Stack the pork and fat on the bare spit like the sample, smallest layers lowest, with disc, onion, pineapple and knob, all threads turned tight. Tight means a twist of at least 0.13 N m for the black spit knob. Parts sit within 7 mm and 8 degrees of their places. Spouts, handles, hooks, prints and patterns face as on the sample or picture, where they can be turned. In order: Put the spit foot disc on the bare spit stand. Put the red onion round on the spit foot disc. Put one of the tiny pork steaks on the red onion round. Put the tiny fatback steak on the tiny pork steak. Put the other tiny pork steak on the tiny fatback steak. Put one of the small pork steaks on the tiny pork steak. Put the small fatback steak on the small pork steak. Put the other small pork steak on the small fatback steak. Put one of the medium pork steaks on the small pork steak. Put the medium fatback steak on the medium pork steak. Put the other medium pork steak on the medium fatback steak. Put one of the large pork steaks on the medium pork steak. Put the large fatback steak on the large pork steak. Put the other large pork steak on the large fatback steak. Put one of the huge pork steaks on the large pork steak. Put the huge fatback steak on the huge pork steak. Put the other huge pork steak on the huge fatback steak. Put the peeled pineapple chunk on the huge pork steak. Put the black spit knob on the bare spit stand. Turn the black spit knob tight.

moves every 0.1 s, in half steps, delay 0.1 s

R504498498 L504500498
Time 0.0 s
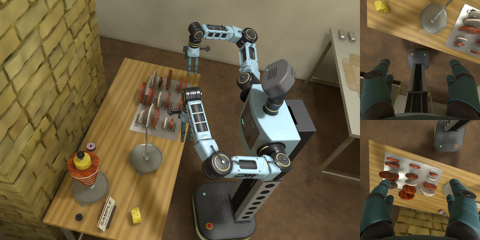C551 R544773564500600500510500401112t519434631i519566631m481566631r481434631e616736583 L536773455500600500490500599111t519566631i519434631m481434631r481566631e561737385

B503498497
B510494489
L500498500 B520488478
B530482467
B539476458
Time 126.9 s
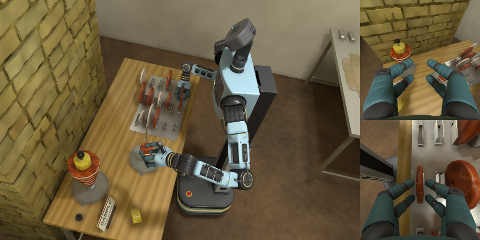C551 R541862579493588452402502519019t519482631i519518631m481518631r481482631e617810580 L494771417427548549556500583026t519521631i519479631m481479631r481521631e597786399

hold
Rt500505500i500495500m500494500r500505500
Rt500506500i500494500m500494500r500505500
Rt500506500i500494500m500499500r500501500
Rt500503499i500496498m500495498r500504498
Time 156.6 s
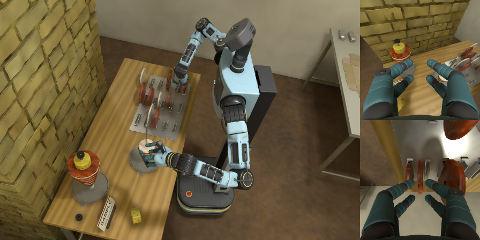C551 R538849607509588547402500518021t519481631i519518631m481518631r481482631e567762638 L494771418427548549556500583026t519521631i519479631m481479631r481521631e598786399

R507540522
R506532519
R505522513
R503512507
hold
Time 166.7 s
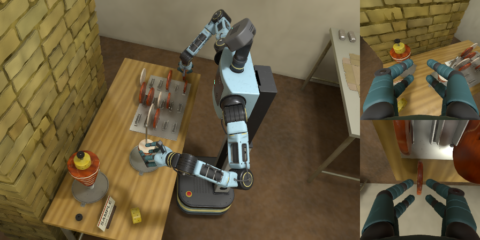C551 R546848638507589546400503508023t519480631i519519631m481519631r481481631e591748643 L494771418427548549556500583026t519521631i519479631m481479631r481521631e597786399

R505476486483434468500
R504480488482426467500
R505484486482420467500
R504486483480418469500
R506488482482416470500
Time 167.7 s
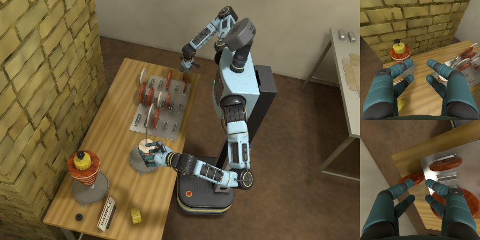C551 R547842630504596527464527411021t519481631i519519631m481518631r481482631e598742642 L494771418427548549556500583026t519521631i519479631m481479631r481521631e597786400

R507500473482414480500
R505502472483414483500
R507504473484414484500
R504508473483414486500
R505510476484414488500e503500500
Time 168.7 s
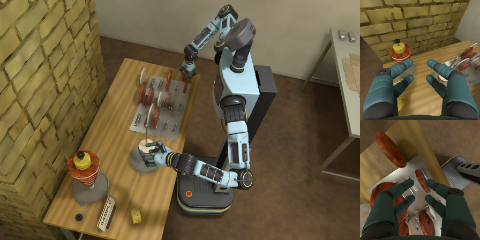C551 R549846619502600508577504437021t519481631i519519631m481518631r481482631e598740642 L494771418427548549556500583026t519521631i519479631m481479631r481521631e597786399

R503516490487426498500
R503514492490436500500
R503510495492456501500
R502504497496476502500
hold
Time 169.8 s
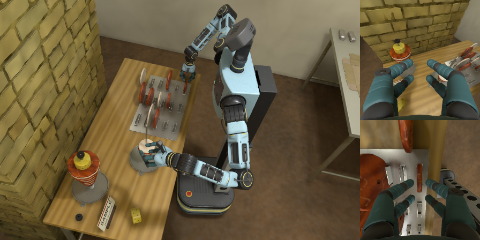C551 R549850617500600500598500481021t519481631i519519631m481518631r481482631e595740642 L494771418427548549556500583026t519521631i519479631m481479631r481521631e597786399

R500546500
R500548500500500500500
R502538501
R503526500
R503512500
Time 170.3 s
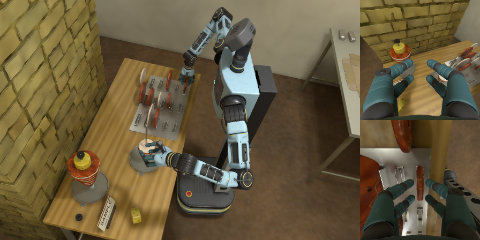C551 R549860617501600500598499481021t519481631i519519631m481518631r481482631e590746643 L494771418427548549556500583026t519521631i519479631m481479631r481521631e597786399

hold
hold
Rt500506500i500495500m500496500r500504500
hold
Rt500506500i500495500m500496500r500504500
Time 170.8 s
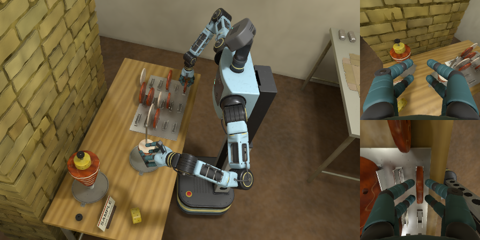C551 R549861617501600500598499481016t519484631i519516631m481517631r481483631e589747643 L494771418427548549556500583026t519521631i519479631m481479631r481521631e597786399

Rt500506500i500495500m500496500r500504500
Rt500501500i500495500m500496501r500504501
Ri500500499m500496500r500504500
Rt500505498i500495498m500497499r500503499
Rt500510496i500489495m500492496r500509495
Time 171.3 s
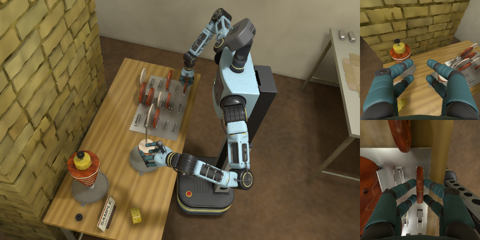C551 R549861617501600500598499481011t519487632i519514632m481513632r481487632e589746643 L494771418427548549556500583026t519521631i519479631m481479631r481521631e597786399

Rt500513495i500483493m500486493r500515493
Rt500512495i500482492m500485493r500515493
hold
R503494500
R503486500
R502470501
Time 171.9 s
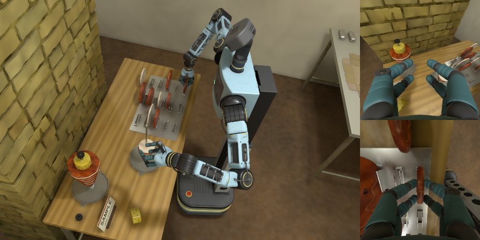C551 R549861617501600500598499481007t519489631i519513631m481512631r481488630e589746643 L494771418427548549556500583026t519521631i519479631m481479631r481521631e597786399

R500456500
R501442498e535470495
R501434498
R503436500
R503446500
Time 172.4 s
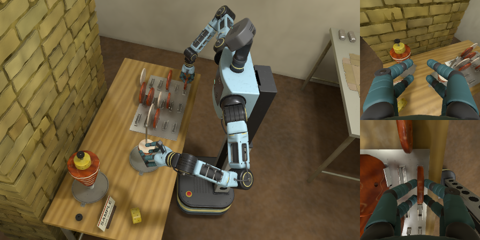C551 R549851617501600500598499481007t519489631i519513631m481512631r481488630e595741642 L494771418427548549556500583026t519521631i519479631m481479631r481521631e597786399

R501466498
hold
R502494501
R502498501
hold
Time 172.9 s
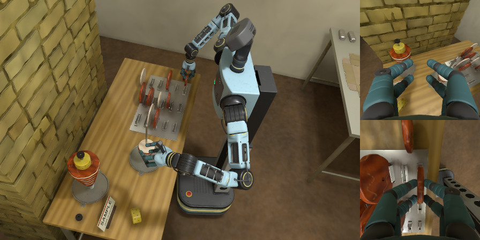C551 R549844617501600500598499481007t519489631i519513631m481512631r481488630e599737641 L494771418427548549556500583026t519521631i519479631m481479631r481521631e597786400

hold
hold
R488488482500502500500
R472476463499502502500
R454462440498504503500
R443454425498508503500
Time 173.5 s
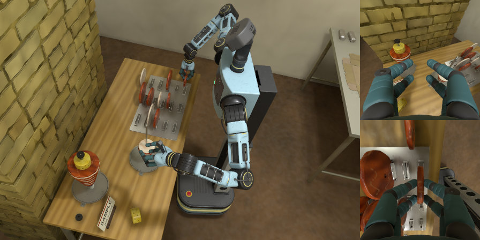C551 R546842613501600500598499480007t519490631i519513631m481512631r481488630e598738641 L494771418427548549556500583026t519521631i519479631m481479631r481521631e597786399

R433450411498512506500
R427450402496516509500
R425452395494522513500
R426458394491526516500
R425462391489532519500
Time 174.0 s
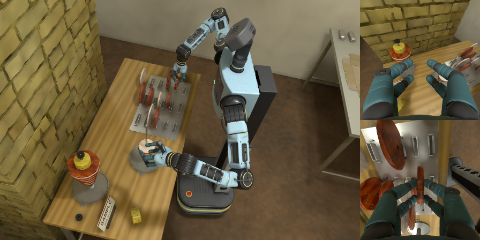C551 R529831591493600497594505467007t519489631i519513631m481512631r481488630e584749643 L494771418427548549556500583026t519521631i519479631m481479631r481521631e597786399

R428468390487538522500
R431472387483544524500
R433476384478550528500
R437476382472556529500e415552462
R440474381468560531500
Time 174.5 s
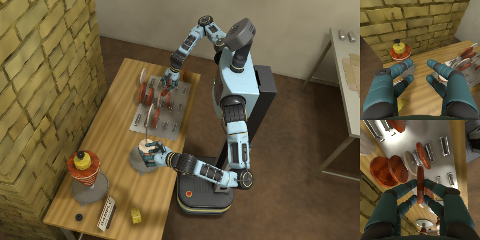C551 R514826569476597491579514440007t519489631i519513631m481512631r481488630e569759639 L494771418427548549556500583026t519521631i519479631m481479631r481521631e597786400

R445470380462562532500
R452464380455562532500
R461456382450564533500
R468448386444562531500
R475438389439560530500
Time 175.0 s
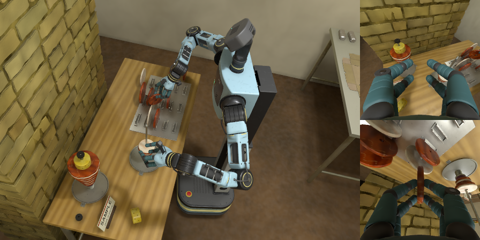C551 R502818543449584482540505409007t519489631i519513631m481512631r481488630e552771628 L494771418427548549556500583026t519521631i519479631m481479631r481521631e597786399

R483430392435558530500
R492422397430554529500
R499416401427550527500
R505414403425546526500
R508414405423540526500t500510496m500485493e487560400
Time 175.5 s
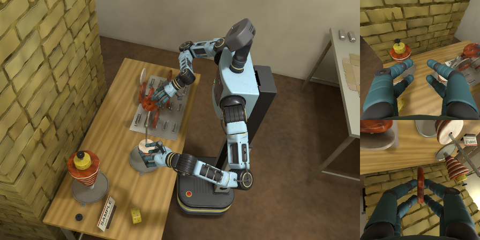C551 R498800517422556472501457410007t519490631i519513631m481512631r481488630e543789606 L494771417427548549556500583026t519521631i519479631m481479631r481521631e597786399

R511422405419536524500e497556400
R512432403417530524500e507552400
R510450399415526523500e519550403
R507470400415520523500e528546409
R503494402417514520500e534540421
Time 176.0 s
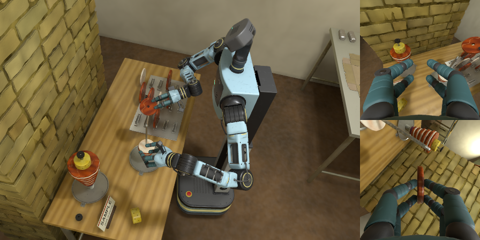C551 R499786498409527469494416447007t519489631i519513631m481512630r481488630e543798588 L494771417427548549556500583026t519521631i519479631m481479631r481521631e597786399

R502516408423508519500e536534432
R497534417434502517500e532526442
R498544430450500516500e526518452
R500540456469498510500
R502528480
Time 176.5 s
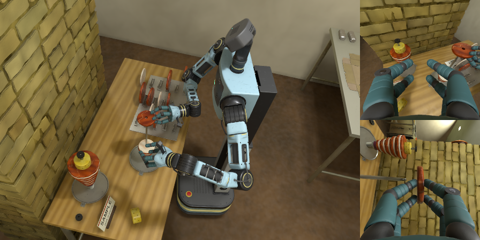C551 R498791478405498468504400497007t519489631i519513631m481512630r481488630e551806571 L494771417427548549556500583026t519521631i519479631m481479631r481521631e597786399

R502516497
hold
hold
hold
hold
hold
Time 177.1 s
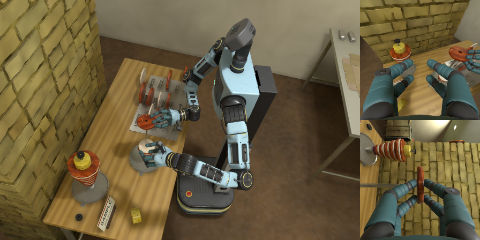C551 R498793477406497467504400498007t519489631i519513631m481512630r481488630e551806571 L494771417427548549556500583026t519521631i519479631m481479631r481521631e597786400

hold
R504498505
R503498507
hold
hold
hold
